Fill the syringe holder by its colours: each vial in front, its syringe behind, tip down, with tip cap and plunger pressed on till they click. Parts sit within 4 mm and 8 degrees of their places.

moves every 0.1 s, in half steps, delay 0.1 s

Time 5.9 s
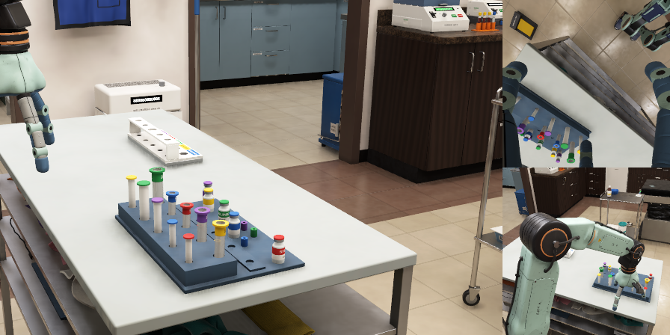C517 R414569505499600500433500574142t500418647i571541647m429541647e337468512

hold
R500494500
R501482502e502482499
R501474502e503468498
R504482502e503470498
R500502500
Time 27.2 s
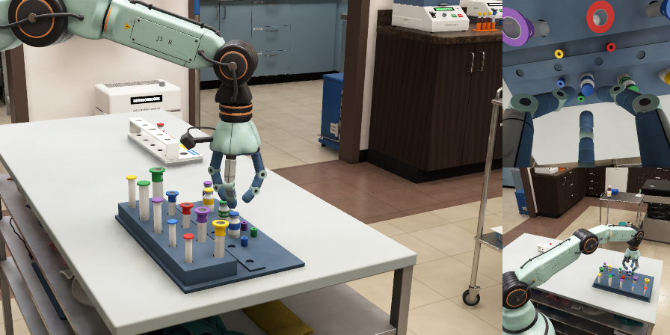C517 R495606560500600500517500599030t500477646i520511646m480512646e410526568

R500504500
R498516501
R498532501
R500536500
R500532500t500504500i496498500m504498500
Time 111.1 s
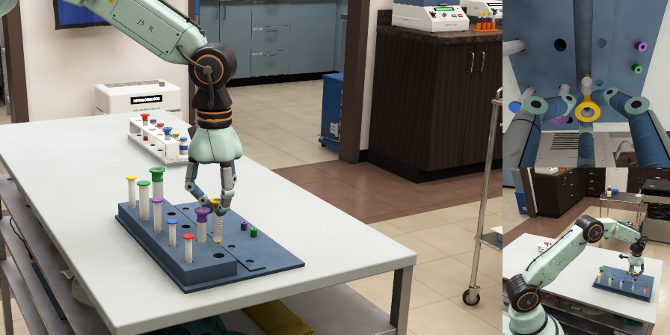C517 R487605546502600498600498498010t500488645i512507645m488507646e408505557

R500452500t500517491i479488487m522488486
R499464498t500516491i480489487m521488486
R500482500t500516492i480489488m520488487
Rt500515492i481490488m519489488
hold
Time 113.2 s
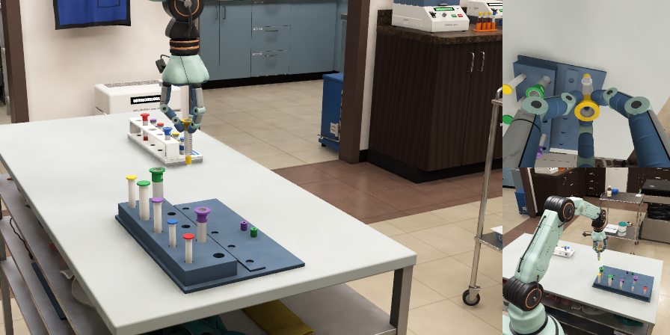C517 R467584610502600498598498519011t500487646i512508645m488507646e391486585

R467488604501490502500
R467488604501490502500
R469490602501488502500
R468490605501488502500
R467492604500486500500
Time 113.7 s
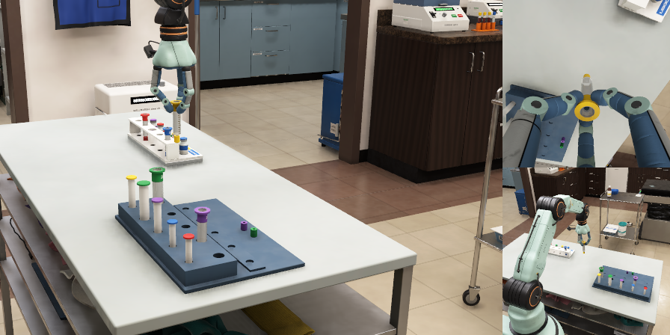C517 R458581639501600498595499530011t500487646i512508645m488507646e388488598

R467494604500484500500
R467494604501484502500
R468498605501482502500
R468502605501488502500
R467508604
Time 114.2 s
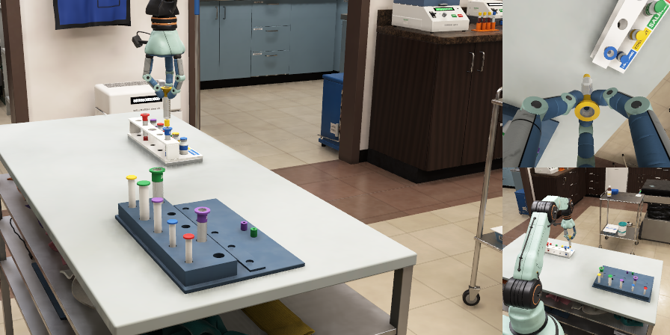C517 R449579668501600498590500544011t500487646i512508645m488507646e386496612

R467518601
R472528590
R482536563
R489536533
R497522512
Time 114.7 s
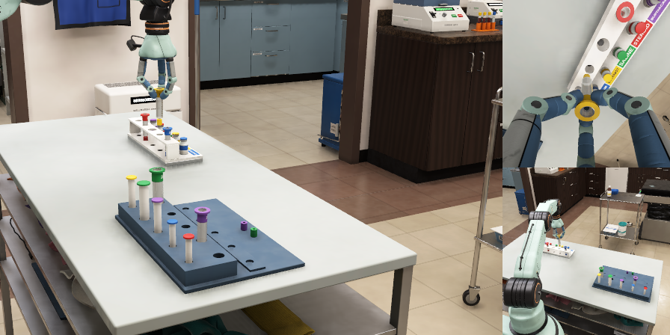C517 R442586691501600498590500544011t500487646i512508645m488507646e385513627

hold
hold
R500522500500498497500
R498544501
R498550501
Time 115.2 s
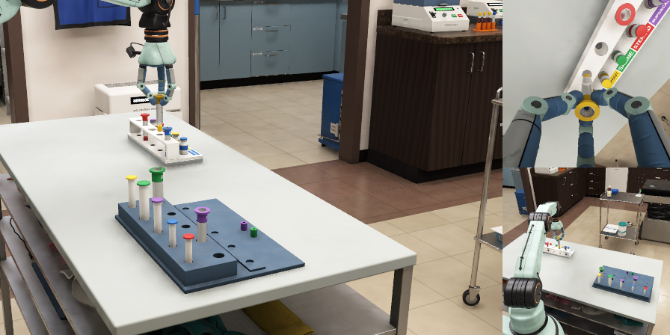C517 R442591692502600498589499545011t500487646i512508645m488507646e385515628

R500542500i483490490
R501526502
R500508500
hold
hold
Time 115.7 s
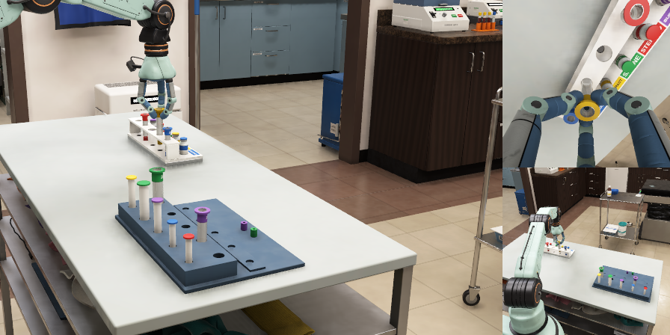C517 R442598692502600498589499545011t500487646i513507646m488507646e386517629

hold
R500514500
R500526500
R500526500
R500520500
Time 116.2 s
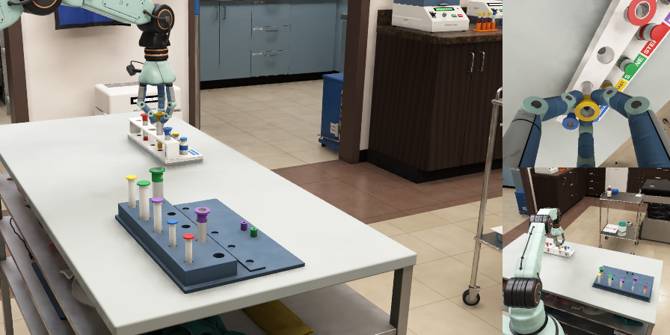C517 R442602692502600498589499545011t500487646i513507646m488507646e386518629

R500512500
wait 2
Rt500511494i487493493m513492492
Rt500504498i495497498m505497498
Rt500499500i501500500m499500500
Rt500497500i503501500m497501500
Rt500495500i504502500m496502500
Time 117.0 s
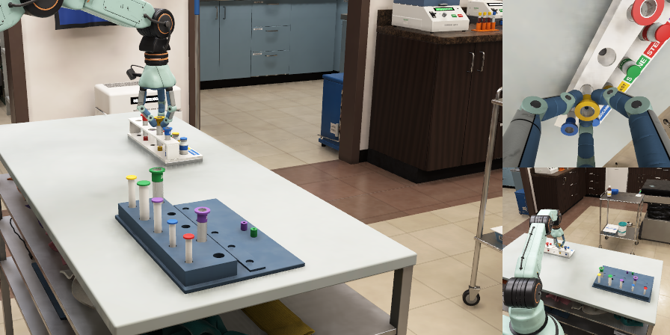C517 R442604692502600499589499545014t500486646i514508646m487507647e386519629

Rt500488500i510506500m491506500
Rt500490500i507504500
Rt500494500m495503500
Rm498501500
hold
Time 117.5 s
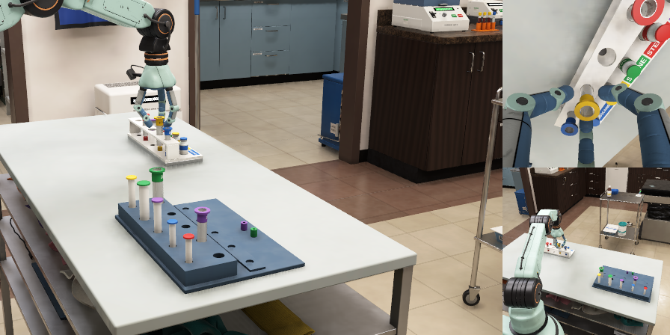C517 R442604692502600499589499545035t500474646i522513646m478513647e386519629

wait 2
R500474500
R502446496
R507426475
R514426448
R521446420500496500500
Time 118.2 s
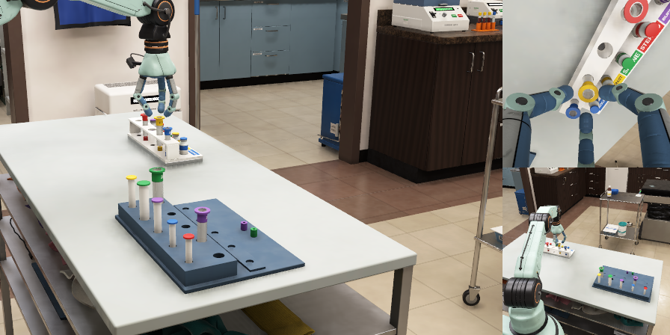C517 R443594690502600499589499545036t500474646i522513646m477513647e385514627

R527476401498490501500
R528496393498490501500
R528506393500490500500
R528508393500492500500
R528508393498492501500
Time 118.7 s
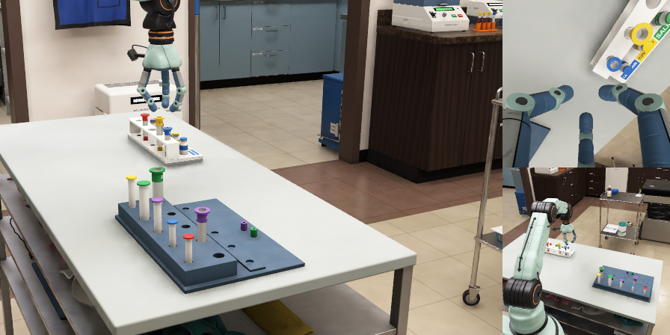C517 R449587664502600499586499551036t500474646i522513646m477513647e386496611

R528508393498492501500
R527508395498492501500
R528508393498492501500
R529508391500492500500
R527508395499492498500
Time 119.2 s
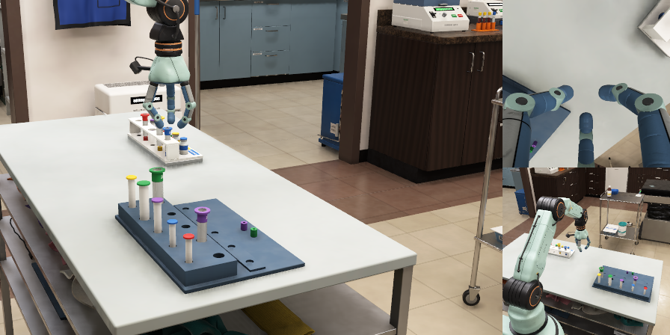C517 R457590634501600499582500558036t500474646i522513646m477513647e388488597

R526508394497492500500
R528508393498492501500
R528508393500492500500
R528508393500492500500
R528508393498492501500
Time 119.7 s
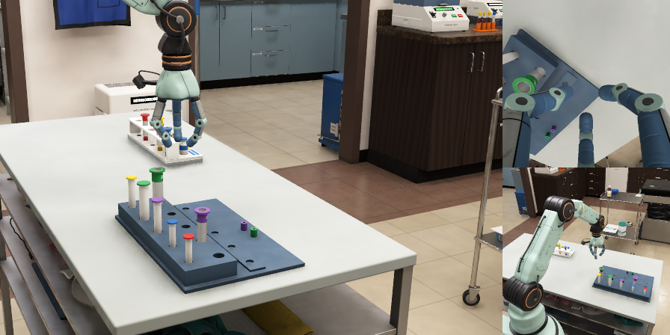C517 R464592604501600500577499564036t500474646i522513646m477513647e391486584

R527508395498492501500
R528510393499492498500
R528508393499492498500
R527508395498492501500
R528508393498492501500
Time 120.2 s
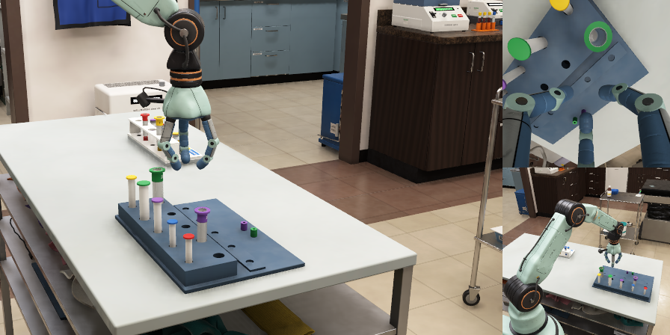C517 R472594575501600500571500570036t500474646i522513646m477513647e396488571

R528508393500492500500
R527510395500492500500
R524510401497492500500
R519506421499494498500
R513502446500496500500
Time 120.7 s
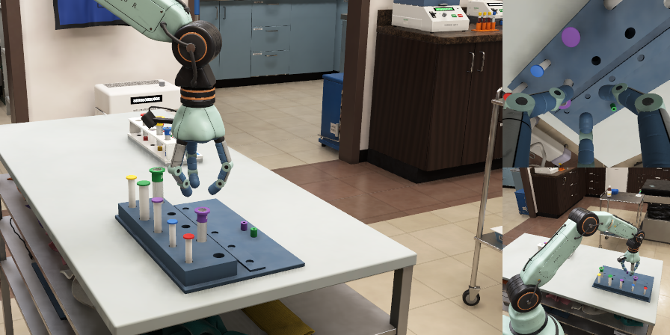C517 R479597546500600500566500575036t500474646i522513646m477513647e402496557

R507502472
hold
hold
hold
hold
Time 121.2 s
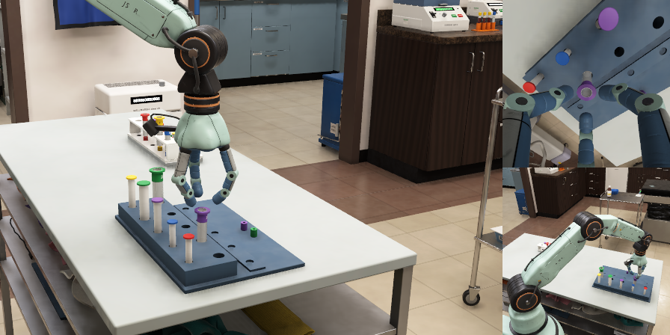C517 R481597538499600500564500577036t500474646i522513646m477513647e404498554

R500518500
R500538500501500502500
R501542502504498502500
R500534500504500502500t500505500i496498500m505497500
R500522500t500511500i491495500m511494500
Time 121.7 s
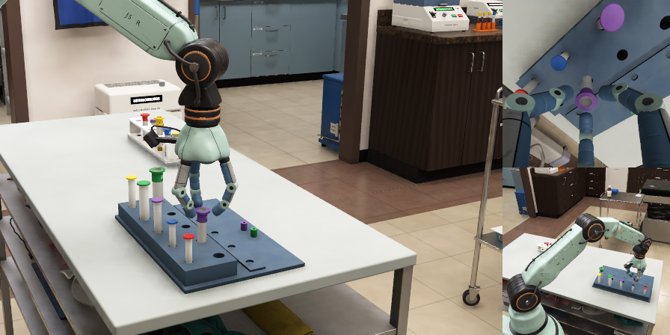C517 R481603539499600502564500577036t500474646i522513646m477513647e406502553

R500510500t500511501i491495501
Rt500502499i497498499m504498498
Rt500507497i490494496m510494495
Rt500504498i496498498m504498498
Rt500509497i490495495m510494495
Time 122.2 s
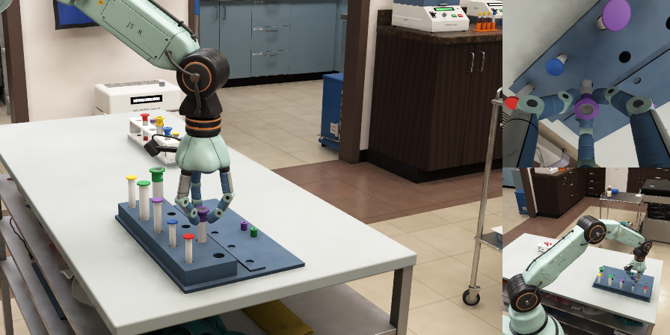C517 R481606539498600502564499577015t500484646i514508646m487507645e407503553

Rt500514494i483491491m516491491
Rt500514493i482489489m518489489
hold
Ri482490489
hold
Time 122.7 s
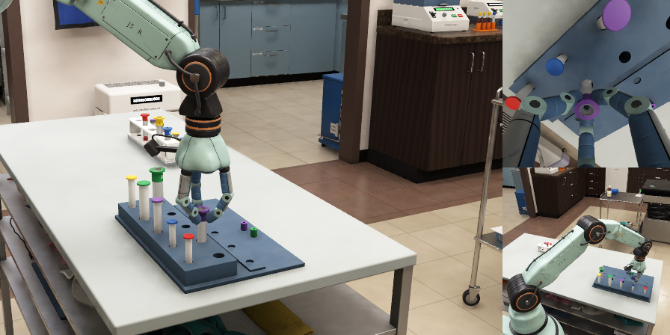C517 R481606539498600502564499577011t500486646i513507646m489507645e407503553

hold
R500480500
R501456502
R503434508
R510426517500498500500
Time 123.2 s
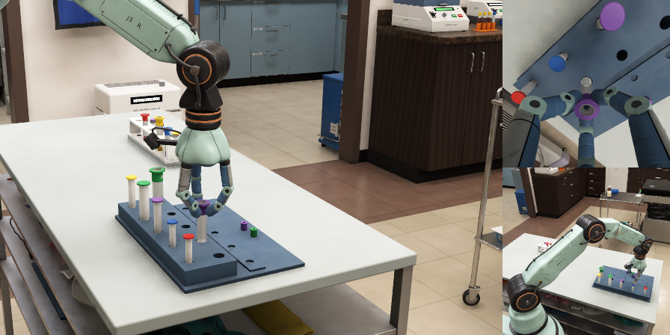C517 R481602539498600502564499577011t500486646i513507646m489507645e406501553

R525440541500496500500
R539470566499494498500
R547500577499494498500
R548518579499494498500
R546524576499492498500
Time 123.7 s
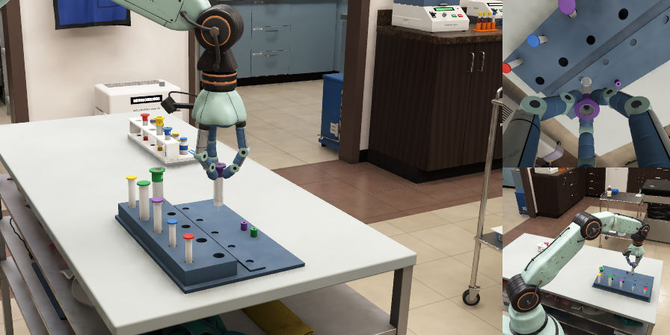C517 R489590552499600501561500579011t500486646i513507646m489507645e407502559

R541524569499494498500
R530520555499496498500
R522514536499496498500
R511506519
hold
